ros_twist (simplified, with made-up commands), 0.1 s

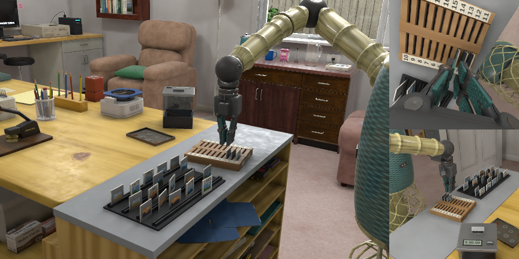R 606 -31 97, -3 0 -100, -100 -9 3, 10. Camera 123 1116 550, 44 -84 -32, -88 -48 3

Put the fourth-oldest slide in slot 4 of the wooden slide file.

twist: {linear: {x: 0.035, y: 0.214, z: 0.017}, angular: {x: 0.00, y: -0.05, z: 0.11}}
gripper: {position: 0.010}
